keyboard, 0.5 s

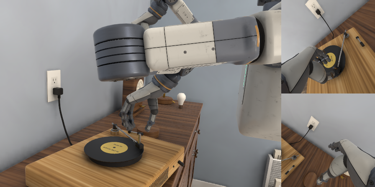R -15 -5 866, 0 100 0, -94 0 34, 96, tips 15 -12 123, 21 106 124, 4 106 125, -13 107 122, -28 104 102. L 11 215 620, -1 100 -1, 94 1 -33, 32, tips 15 -24 124, 21 -70 125, 4 -70 125, -12 -71 122, -27 -73 109. Camera 367, 1 19 98, 100 -6 0

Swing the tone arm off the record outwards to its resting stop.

L> d5 f25 w2 x14 thumb 0 -6 0 index 0 9 0 middle 0 8 0 ring 0 9 0 little 0 8 0
